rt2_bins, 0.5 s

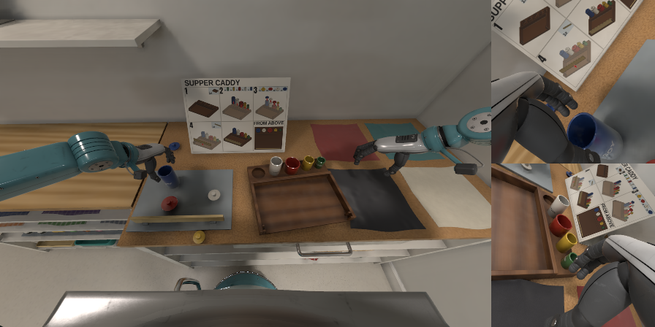R 455 -398 944, 0 0 -100, 57 82 0, 68, tips 15 5 124, 21 88 125, 4 88 125. L 472 278 903, 0 0 -100, -96 26 0, 65, tips 15 -7 125, 21 -87 126, 4 -87 126. Base. Head 0 52. Camera 143 0 1356, 62 0 -79, 0 -100 0

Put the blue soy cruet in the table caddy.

0 128 128 128 128 128 128 72 128 128 128 128 128 128 128 128 128 127 128 117 128 130 130 80 128 128 128 128 128 128 128 128 128 128 128 128 128 128
